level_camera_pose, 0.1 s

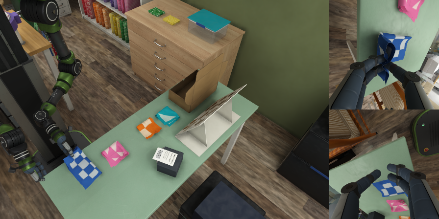R -565 1100 488, 23 97 -9, -40 18 90, 13, tips 0 -15 145, 12 15 147, -12 14 146. L -471 1130 628, 42 82 -39, 63 -57 -52, 0, tips 0 7 146, 12 -5 147, -12 -4 148. Base. Camera 1204, 2 77 64, 100 -2 0
R359775372523597491460518590013t500500500i500500500m500500500 L382783407542582461563443448000t500500500i500500500m500500500 B500500500

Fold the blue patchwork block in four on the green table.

R359775372523597492460518590013t500499500m500501500 L386780404530590469570457443000t500484492i500512494m500514494
